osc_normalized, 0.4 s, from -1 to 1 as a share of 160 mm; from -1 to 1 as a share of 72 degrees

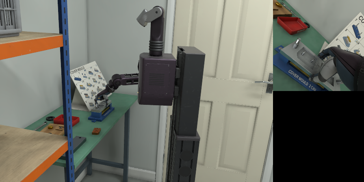R 358 -409 66, 1 1 -100, 97 -25 1, 53, tips 12 5 105, 19 71 105, 5 71 105, -8 36 47, -18 35 42. Base. Camera 123 1184 663, 1 -96 -30, -100 -2 4

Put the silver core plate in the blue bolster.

[0.000, 0.000, 0.000, 0.000, 0.000, 0.000, -0.79, 0.000, -0.130, 0.000, 0.001, 0.101, 0.001, 0.000, 0.100, 0.002, 0.001, -0.003, 0.027, -0.004, -0.002, 0.015, 0.000, 0.000, 0.000]
